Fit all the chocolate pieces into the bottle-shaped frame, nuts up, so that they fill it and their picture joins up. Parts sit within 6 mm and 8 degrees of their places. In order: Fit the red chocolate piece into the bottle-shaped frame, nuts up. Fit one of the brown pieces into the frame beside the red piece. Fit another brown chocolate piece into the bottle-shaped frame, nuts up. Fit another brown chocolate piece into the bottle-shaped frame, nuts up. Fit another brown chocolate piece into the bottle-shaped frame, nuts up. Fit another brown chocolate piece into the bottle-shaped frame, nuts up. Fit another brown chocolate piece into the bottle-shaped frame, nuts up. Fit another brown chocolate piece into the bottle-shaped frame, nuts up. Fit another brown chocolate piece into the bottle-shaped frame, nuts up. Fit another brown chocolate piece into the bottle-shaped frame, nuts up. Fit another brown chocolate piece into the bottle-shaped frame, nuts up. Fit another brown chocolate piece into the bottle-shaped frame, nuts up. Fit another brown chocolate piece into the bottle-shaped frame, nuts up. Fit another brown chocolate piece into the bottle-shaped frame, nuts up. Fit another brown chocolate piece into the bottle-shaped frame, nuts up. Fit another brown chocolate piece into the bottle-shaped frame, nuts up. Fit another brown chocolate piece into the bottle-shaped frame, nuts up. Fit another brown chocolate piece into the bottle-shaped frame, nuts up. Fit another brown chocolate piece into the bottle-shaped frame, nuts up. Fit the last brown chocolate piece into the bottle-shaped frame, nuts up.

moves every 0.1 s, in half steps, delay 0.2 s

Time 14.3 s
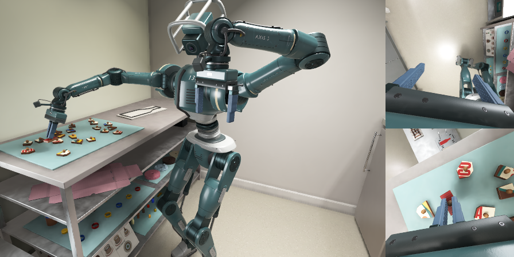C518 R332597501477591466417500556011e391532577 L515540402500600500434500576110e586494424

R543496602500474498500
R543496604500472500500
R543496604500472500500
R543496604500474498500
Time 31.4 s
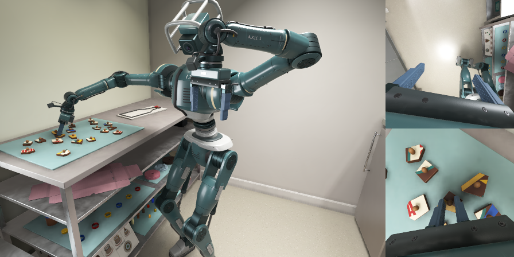C518 R314610540463592483460501591012e391538593 L511540406500600500435500576110e583494428

R500500500500500500497
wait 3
R500482500
R502462500
R505448507500502500500
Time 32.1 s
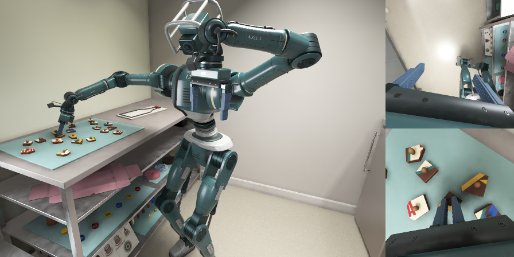C518 R314609540463592483460501591011e391538593 L511540406500600500435500576110e583494428

R509448518500504500500
R521462539500510500500
R533478562500518500500
R545490582500524500500
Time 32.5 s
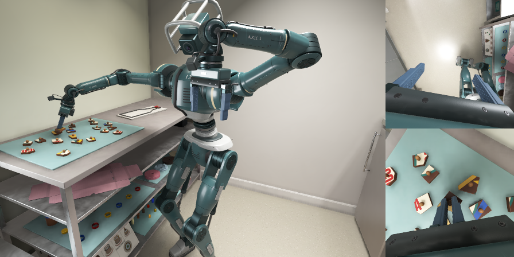C518 R316599544463591485463501593011e394535599 L511540406500600500435500576110e583494428

R552494596500526498500
R555496603500528498500
R554496600500528500500
R555496601500528500500
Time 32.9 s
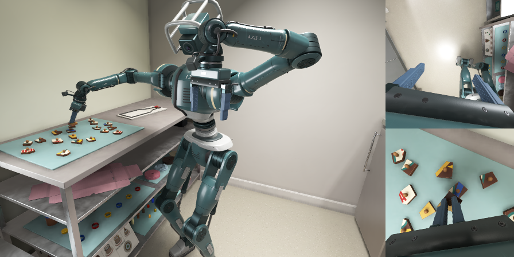C518 R327597563461592492481501598011e405535616 L511540406500600500435500576110e583494428

R555496601500528500500e573508561
R555496603500528498500e577510556
R555498601500528498500e578512550
R555498601500528500500e579508544
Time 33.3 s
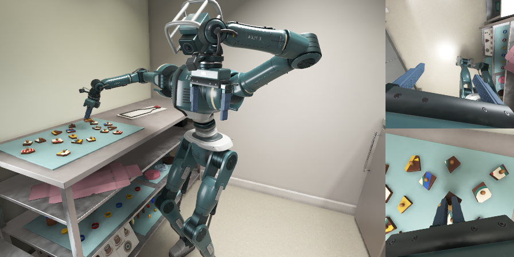C518 R339596585460592500502501600011e421536629 L512540406500600500435500576110e583494428

R555498601500528500500e580508538
R555498603500528498500e577504532
R555498603500528498500e577506525
R557498603502528500500
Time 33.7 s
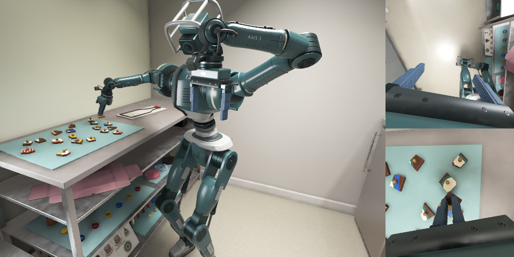C518 R352596606461592508523501597011e439538637 L511540406500600500435500576110e583494428

R555498603502528500500
R553500602500530500500e571500512
R551500604500530500500e566506507
R550500606500528500500e560504504
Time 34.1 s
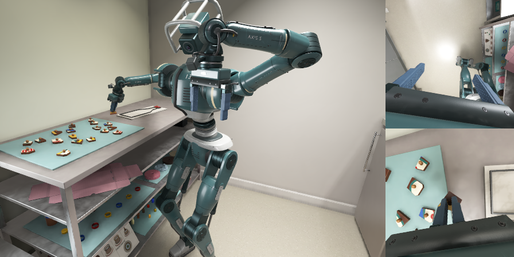C518 R364595628463592517543501590011e456538641 L512540406500600500435500576110e583494428

R546502605500528498500e551500502
R542502606500530498500e541502500
R537500609502530500500
R535502611502528500500
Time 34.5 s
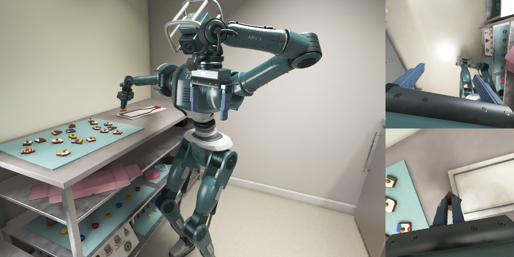C518 R374596650468592524561501579011e467539641 L512540406500600500435500576110e583493428

R535504611500528500500
R535502609500528500500e508504500
R537502609502528500500e500512500
R542502608502526500500
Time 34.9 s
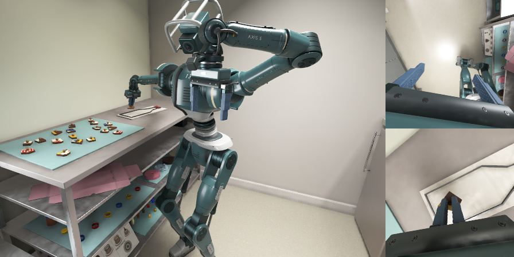C518 R382596674474592530576501565011e470539641 L511540406500600500435500576110e583494428

R545504605502526500500
R554506598500526500500
R563504594500526500500e502506498
R577502585502526498500e508508500
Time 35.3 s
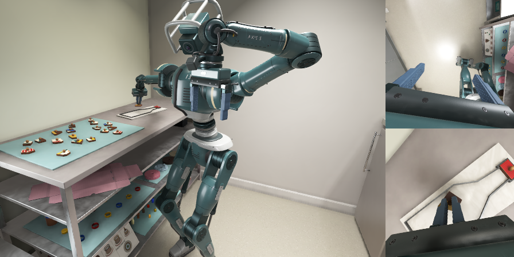C518 R392597696480592535588501548011e469540641 L511540406500600500435500576110e583494428

R585504574502526498500
R579504563502524500500
R563506551500520500500
R542508537500514500500
